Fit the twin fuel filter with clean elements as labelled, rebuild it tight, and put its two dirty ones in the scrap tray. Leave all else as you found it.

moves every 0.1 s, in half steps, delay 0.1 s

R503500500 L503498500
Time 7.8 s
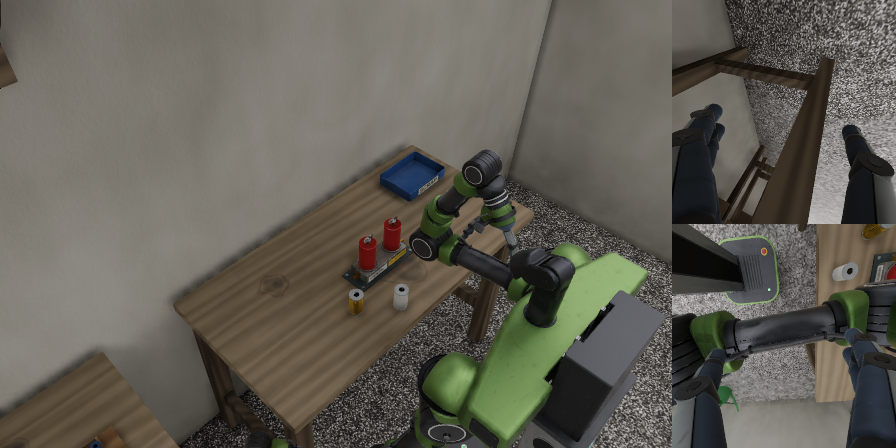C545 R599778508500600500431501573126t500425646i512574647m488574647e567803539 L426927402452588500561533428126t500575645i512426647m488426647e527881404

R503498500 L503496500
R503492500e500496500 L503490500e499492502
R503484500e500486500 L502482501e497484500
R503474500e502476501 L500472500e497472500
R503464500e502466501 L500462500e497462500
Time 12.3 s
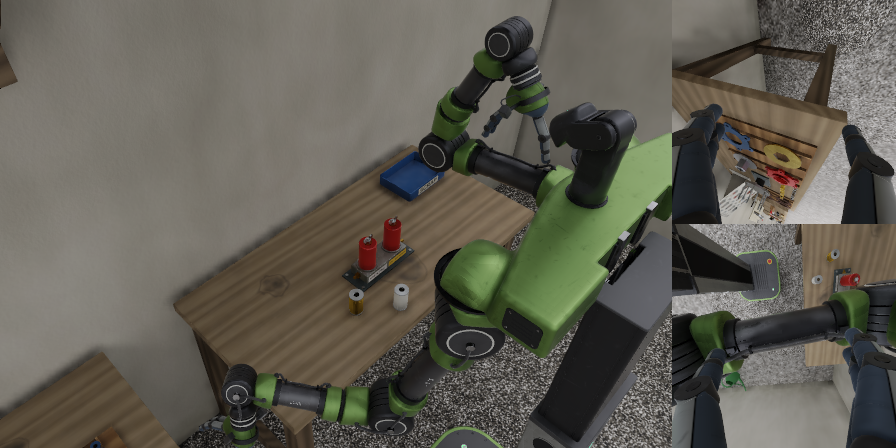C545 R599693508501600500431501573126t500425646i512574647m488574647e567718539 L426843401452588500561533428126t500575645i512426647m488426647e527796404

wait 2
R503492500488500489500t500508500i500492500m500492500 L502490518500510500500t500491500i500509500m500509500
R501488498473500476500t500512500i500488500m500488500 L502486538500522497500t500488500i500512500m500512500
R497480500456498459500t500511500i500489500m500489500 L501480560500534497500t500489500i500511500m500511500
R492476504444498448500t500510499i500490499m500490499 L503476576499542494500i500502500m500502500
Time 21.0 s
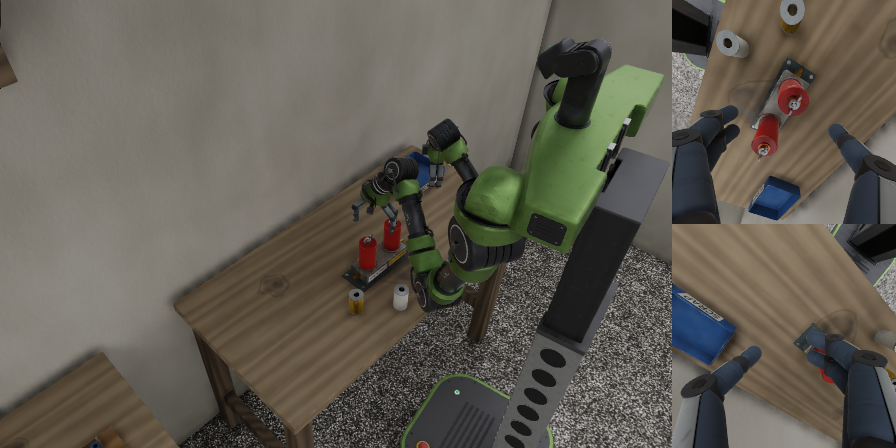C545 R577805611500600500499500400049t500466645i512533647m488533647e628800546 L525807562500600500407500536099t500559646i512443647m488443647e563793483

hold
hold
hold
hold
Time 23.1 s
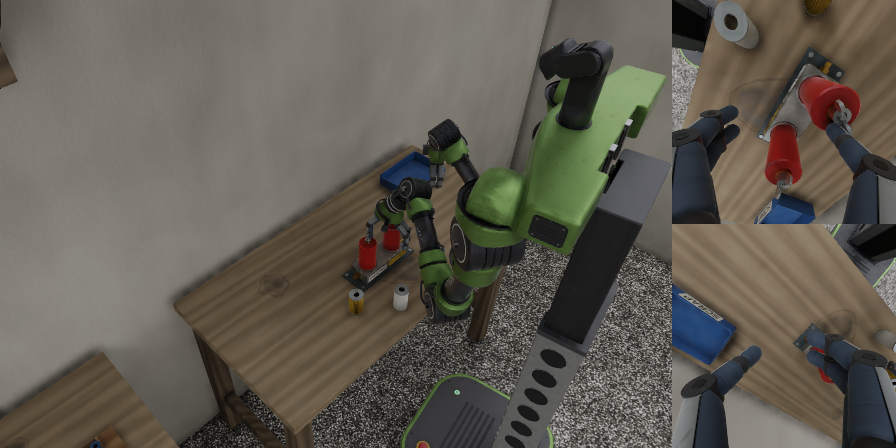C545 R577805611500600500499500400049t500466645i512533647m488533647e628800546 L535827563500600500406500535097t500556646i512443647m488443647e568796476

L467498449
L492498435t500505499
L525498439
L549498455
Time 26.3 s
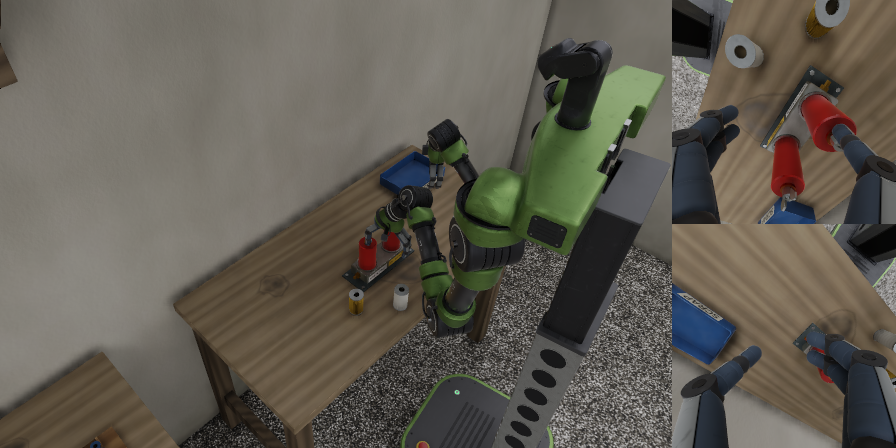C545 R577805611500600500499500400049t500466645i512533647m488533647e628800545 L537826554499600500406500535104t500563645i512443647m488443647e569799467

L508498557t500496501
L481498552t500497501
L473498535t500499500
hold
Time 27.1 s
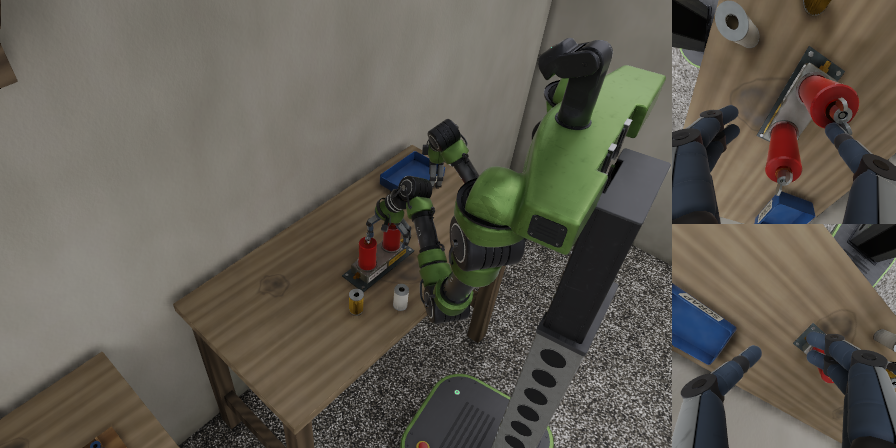C545 R577805611500600500499500400049t500466645i512533647m488533647e628800546 L537826563500600500407500536096t500556646i512443647m488443647e568796476

Lt500506499
hold
Lt500506499
hold
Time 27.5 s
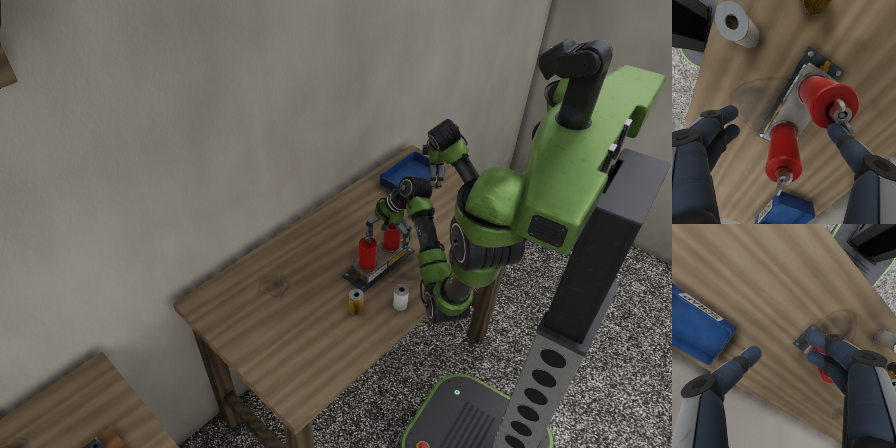C545 R577805611500600500499500400049t500466645i512533647m488533647e628800546 L537826563500600500407500536098t500558646i512443647m488443647e568796476

L483498497t500505499
L463498497
L455498480
L460498458
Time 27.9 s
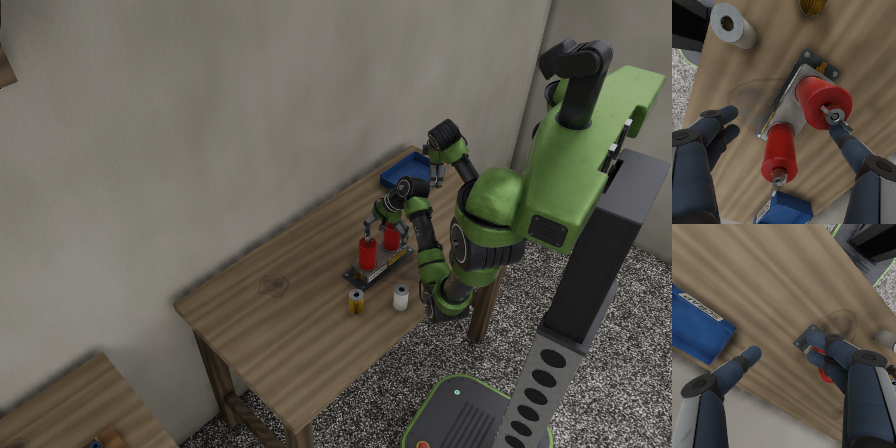C545 R577805611500600500499500400049t500466645i512533647m488533647e628800546 L534826563500600500407500536101t500560645i512443647m488443647e567796476

L484498440
L511498436t500501500
L539498451
L558498474t500498501
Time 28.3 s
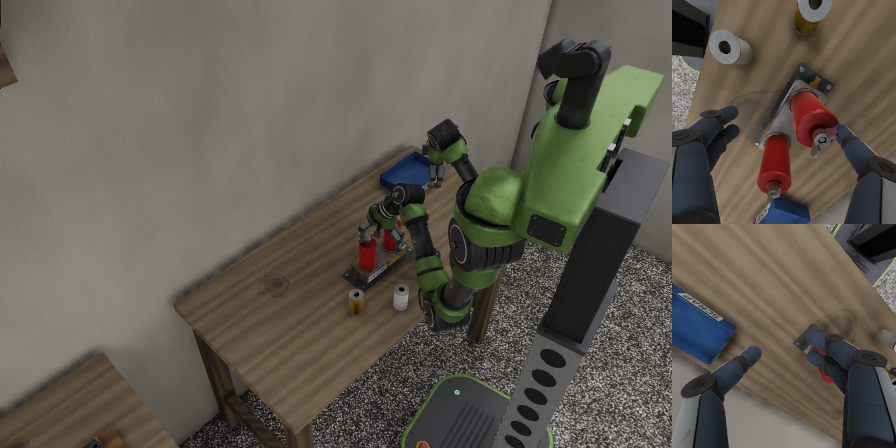C545 R577805611500600500499500400049t500466645i512533647m488533647e628800546 L531826556500600500407500536104t500564645i512443647m488443647e567798471

L561498505t500496501
L552500533t500495501
L525500554t500494501
L499498565t500496501
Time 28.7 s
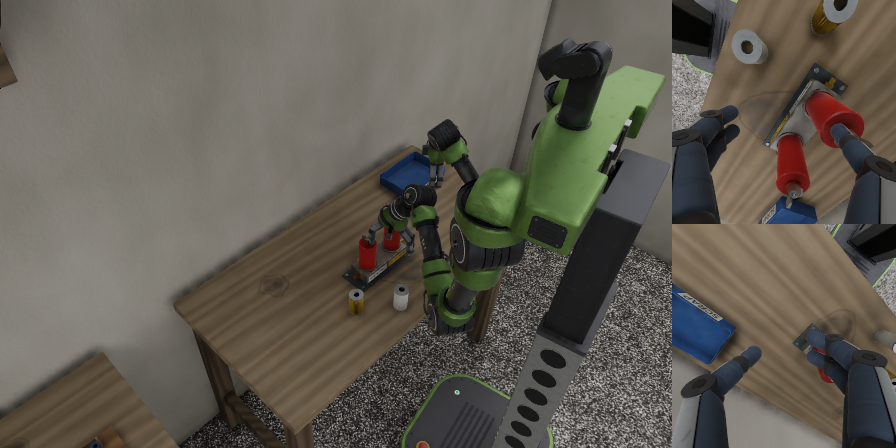C545 R577805610500600500499500400049t500466645i512533647m488533647e628800545 L539826556499600500406499535102t500561645i512443647m488443647e569798468

L468498553t500497500
L447498532t500499500
L446498499t500501500
L456498475
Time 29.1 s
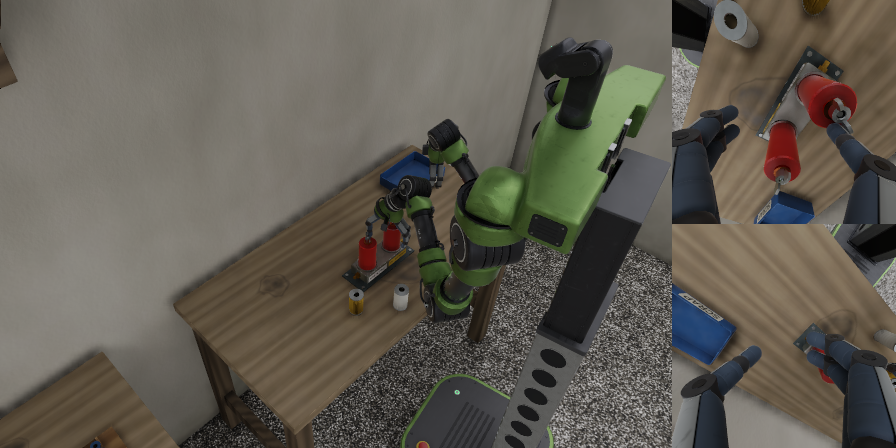C545 R577805611500600500499500400049t500466645i512533647m488533647e628800546 L535826564500600500406500535098t500557646i512443647m488443647e568796476

L474496470
L488498479
hold
hold
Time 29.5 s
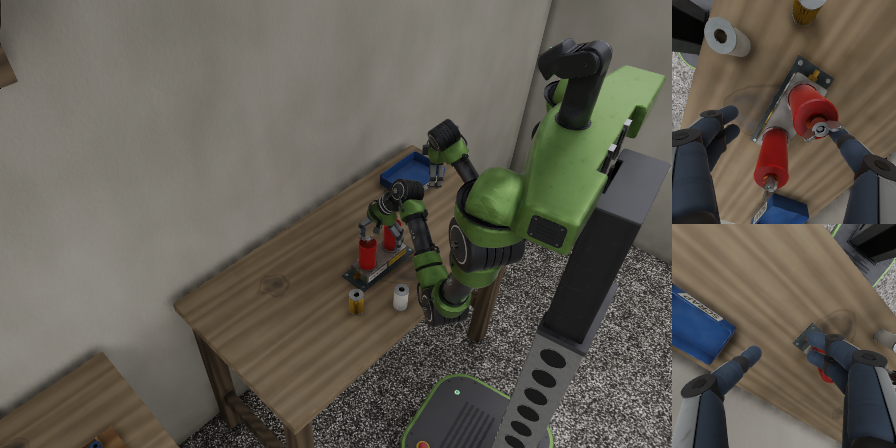C545 R577805611500600500499500400049t500466645i512533647m488533647e628800545 L531825560500600500407500535099t500559646i512443647m488443647e566797474

hold
hold
L476498507t500498500i500502500m500502500
L455502514t500490500i500510500m500510500
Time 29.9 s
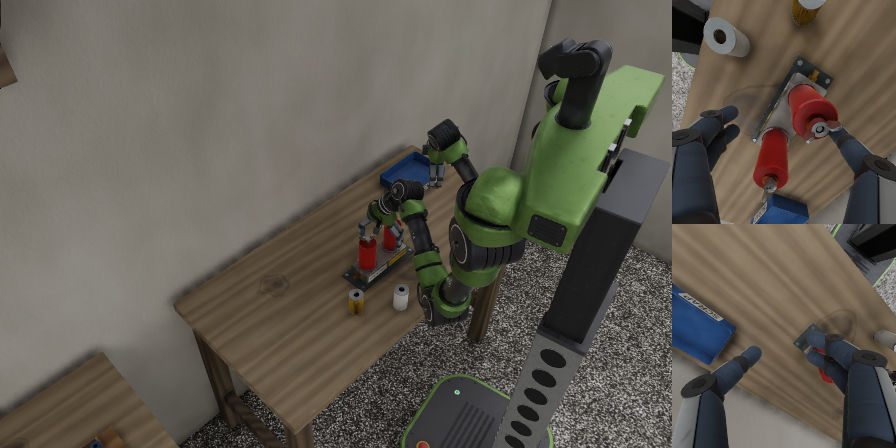C545 R577805611500600500499500400049t500466645i512533647m488533647e628800546 L530826560500600500407500536099t500559646i512443647m488443647e566797474

L443522519t500489500i500511500m500511500
L449544516t500489500i500511500m500511500
L467562509t500489500i500512500m500512500
L483564503t500489500i500512500m500512500
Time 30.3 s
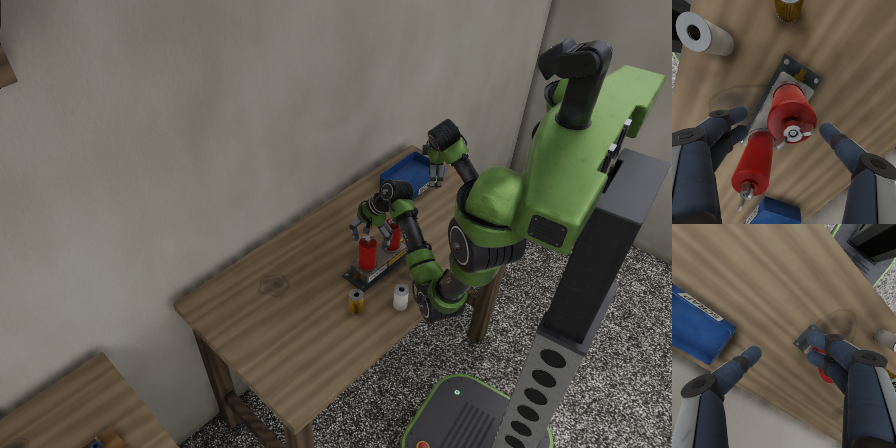C545 R577805611500600500499500400049t500466645i512533647m488533647e628800546 L522830563500600500407500535077t500547646i512454647m488454647e564796477

L496550499t500489500i500512500m500512500
Lt500488500i500512500m500512500
Lt500496499i500503499m500503499
Lt500491498i500506499m500507499
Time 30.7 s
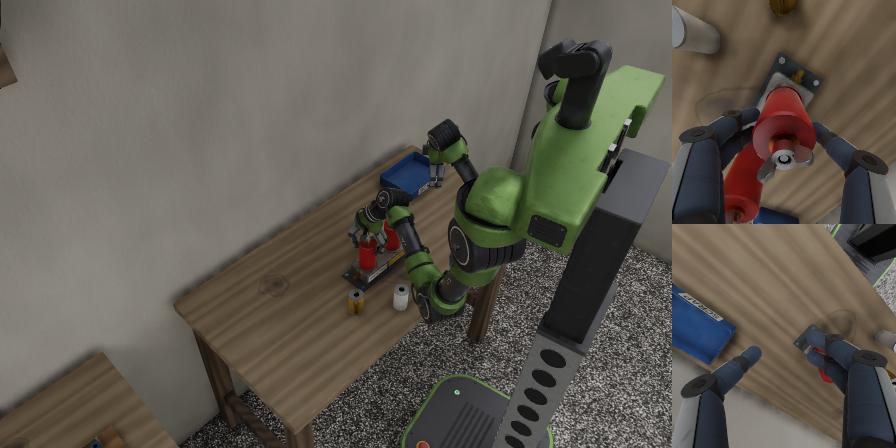C545 R577805611500600500499500400049t500466645i512533647m488533647e628800545 L521837564500600500407500536054t500536646i512466647m488466647e564796476

Lt500483495i500512497m500513497
Lt500478494i500516497m500516497
Lt500480495
L500500497t500479494i500518496m500519496
L500498497t500479495
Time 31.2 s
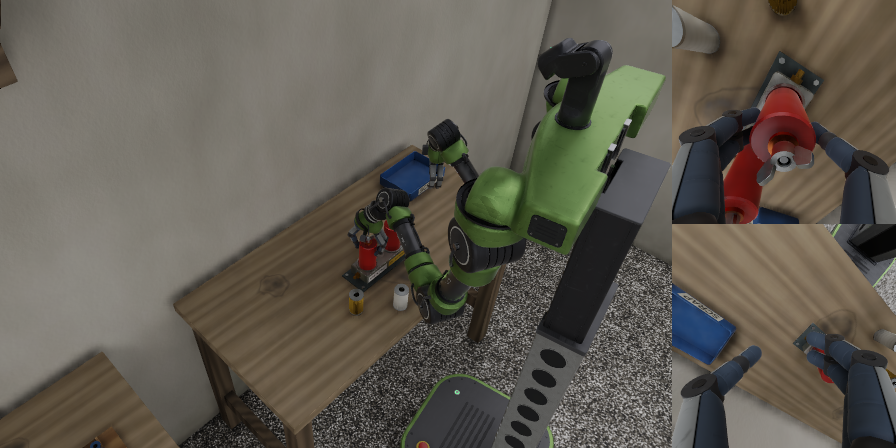C545 R577805611500600500499500400049t500466645i512533647m488533647e628800545 L521837564500600500407500536050t500534645i512467646m488467646e564796476

L500488497
L500472497
L500450500
L501430499
L501410499
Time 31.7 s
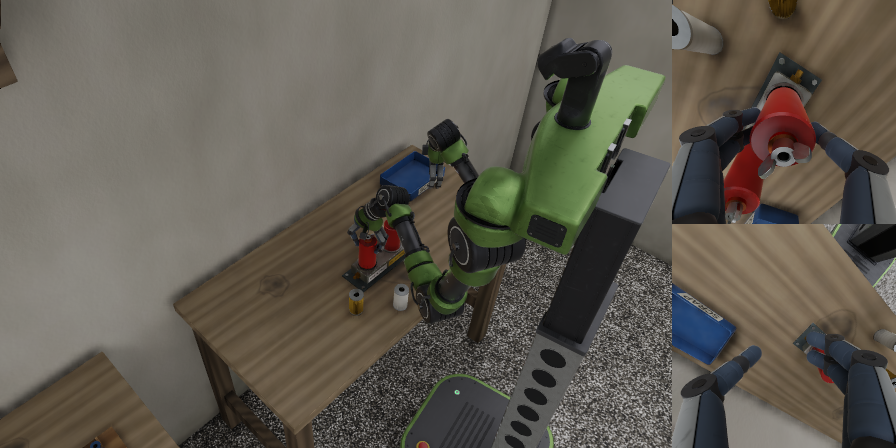C545 R577805611500600500499500400049t500466645i512533647m488533647e628800545 L521833564500600500407500535050t500534645i512467646m488467646e563796477

L501394499
L501386499
L500382497
L499380493
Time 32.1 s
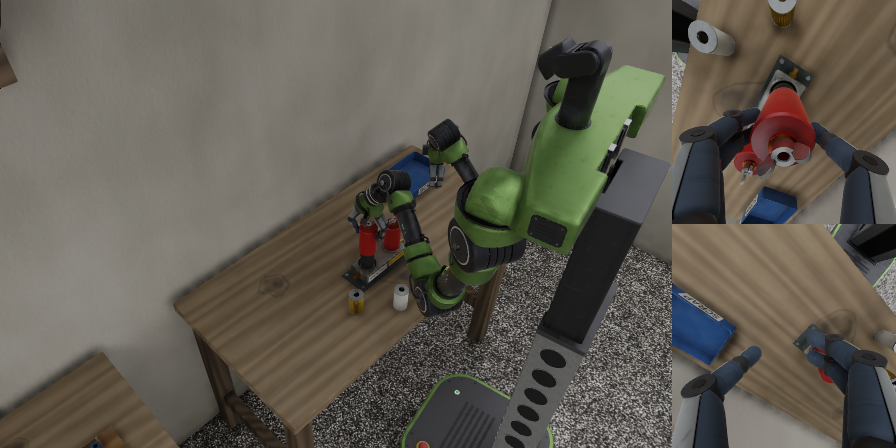C545 R577805611500600500499500400049t500466645i512533647m488533647e628800545 L521817564500600500406499535050t500534645i512467646m488467646e562794480

L495384483500498500500
L482410453500490500500
R497498494 L467442418500484500500
R476502476500496500500 L456484389499478499500
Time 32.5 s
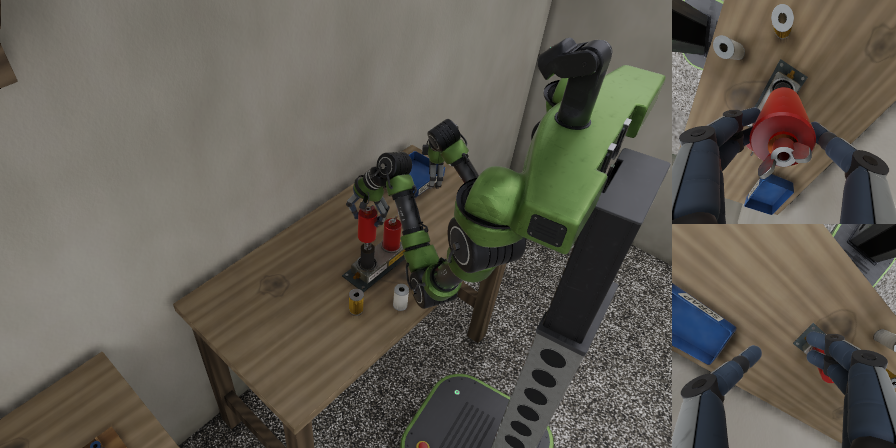C545 R577805611500600500499500400049t500466645i512533647m488533647e628800545 L520802562499600500406499534050t500534645i512467646m488467646e560792486

R451508453500492500500 L449514373499476499500
R422514428500488500500 L449540373500474500500
R404518412500484500500 L451558378500474500500
R392520404500482500500 L452570382500476500500
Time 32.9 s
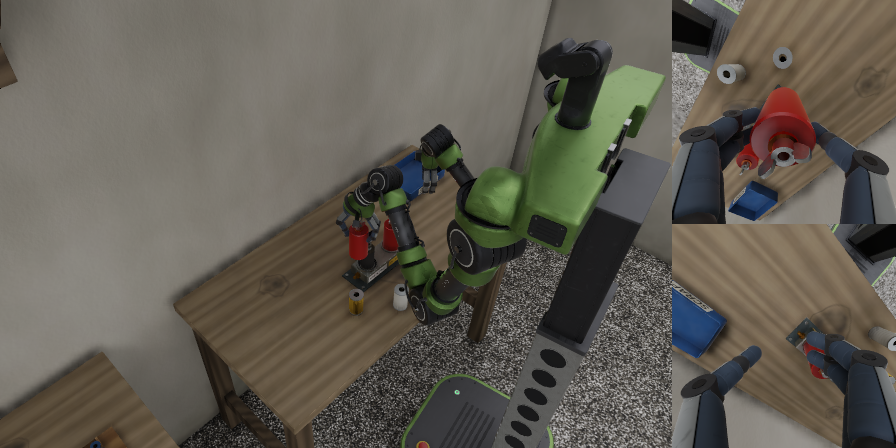C545 R569807604500600500503500400049t500466645i512533647m488533647e627800545 L512803542500600500402500521050t500534645i512467646m488467646e560795476

R390520401500482500500 L452578385499476501500
R388522400500482500500 L455580388499478501500
R388522400500482503500 L456584389499478501500
R387520401500482503500 L460592396500480500500
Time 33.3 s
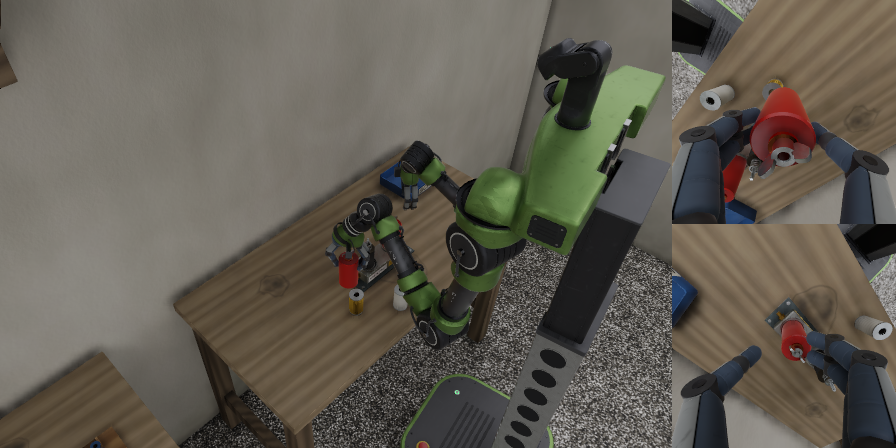C545 R551810589501600500513500401049t500466645i512533647m488533647e622799543 L504815524500600500400500508050t500534645i512467646m488467646e564799461

R387522401499482501500 L463600405500480500500
R387522401499482501500 L468612419500482500500
R392528404499482501500 L474618430500486500500
R408536417499484501500 L481612446499490501500
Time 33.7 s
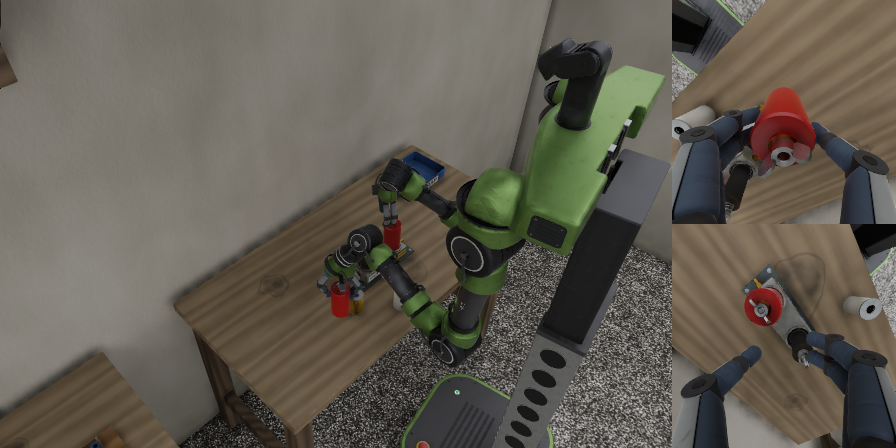C545 R535813576500600500521500402049t500466645i512533647m488533647e613798542 L498829511500600500400500499050t500534645i512467646m488467646e570801450

R429540435499488501500 L486596460499492501500
R457532458 L493564476
hold
hold
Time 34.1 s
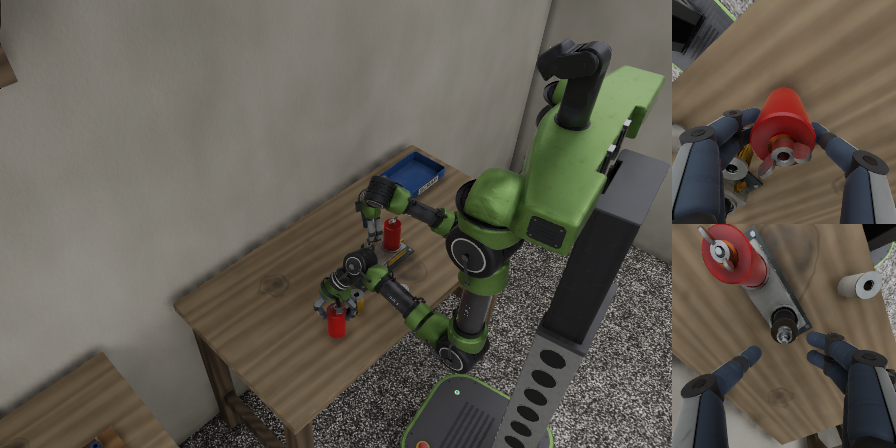C545 R522820564501600500528500404049t500466645i512533647m488533647e607796539 L495846504500600500400500493050t500534645i512467646m488467646e574801446

hold
hold
L501498499
hold
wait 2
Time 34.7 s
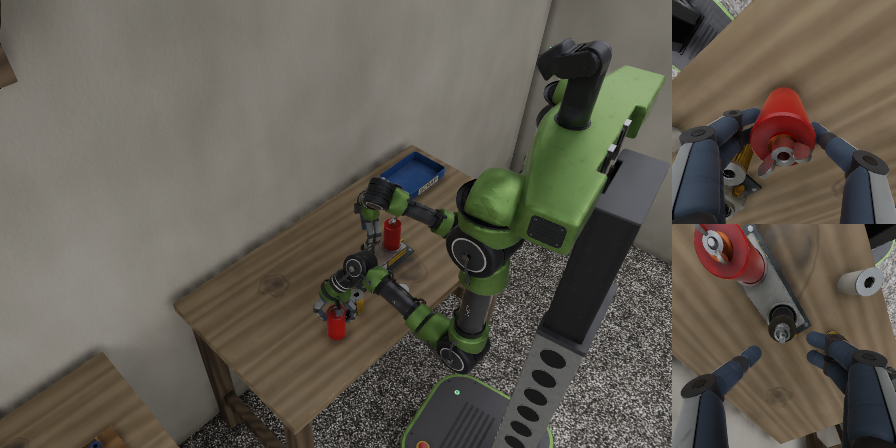C545 R521820564500600500529500404049t500466645i512533647m488533647e606796539 L495847503500600500400500493050t500534645i512467646m488467646e575801445

hold
R504498501 L504496501
hold
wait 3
R501526504501498501500t500508500i500491500m500491500
